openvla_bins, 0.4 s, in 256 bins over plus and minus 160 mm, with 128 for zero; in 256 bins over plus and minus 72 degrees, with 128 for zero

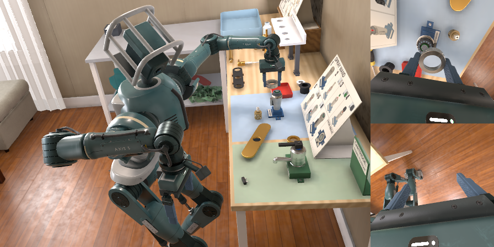R -10 204 955, 13 82 55, -34 56 -76, 110. L 410 -189 1734, 13 82 56, -99 6 14, 55. Base. Camera 1023, -13 -82 -55

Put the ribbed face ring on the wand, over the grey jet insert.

128 128 128 128 128 128 255 142 138 124 121 87 100 102 128 128 128
